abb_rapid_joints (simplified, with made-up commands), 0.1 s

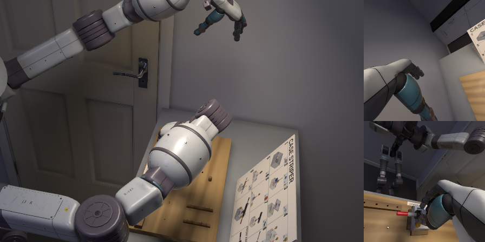R joints 131 31 -82 75 132 -98 -84, 754 -70 166, -1 4 -100, -72 69 4, 18, tips 22 39 153, 33 77 155, 8 77 154. L joints 149 12 -67 38 53 -105 9, 940 195 476, -16 34 -93, -99 -4 16, 119, tips 21 14 152, 30 -130 154, 6 -130 154. Torso joints 295. Base. Camera 548 -1090 1157, 17 76 -63, 98 -17 6
T_ROB_R: MoveAbsJ [130.9,30.6,-82.4,75.2,131.7,-98.4,-84.5], v10, fine, tool0;
T_ROB_R: g_MoveTo 17.6;
T_ROB_R: Set_thumb [21.8,39.0,153.3];
T_ROB_R: Set_index [33.3,77.2,154.7];
T_ROB_R: Set_middle [8.5,76.8,153.9];
T_ROB_L: MoveAbsJ [149.5,11.8,-67.4,37.6,53.4,-105.0,9.4], v10, fine, tool0;
T_ROB_L: g_MoveTo 119.0;
T_ROB_L: Set_thumb [21.4,13.5,151.9];
T_ROB_L: Set_index [29.9,-129.6,153.6];
T_ROB_L: Set_middle [5.8,-130.1,154.5];
Set_torso [294.6];
Set_base [0.0,0.0,0.0];

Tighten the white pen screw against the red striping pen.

T_ROB_R: MoveAbsJ [132.0,23.8,-83.8,68.3,131.0,-113.6,-103.3], v300, fine, tool0;
T_ROB_R: g_MoveTo 18.1;
T_ROB_R: Set_thumb [21.8,39.1,153.3];
T_ROB_L: MoveAbsJ [149.7,11.7,-67.3,37.3,53.4,-105.0,9.3], v20, fine, tool0;
Set_torso [293.3];
